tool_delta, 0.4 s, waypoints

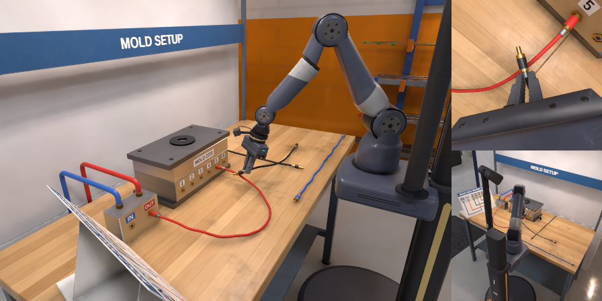R 68 520 1040, -30 95 -4, -41 -9 91, 10. Base. Camera 588, -1 39 92, 100 3 0

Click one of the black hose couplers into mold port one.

R548481514496500523491 B500500500
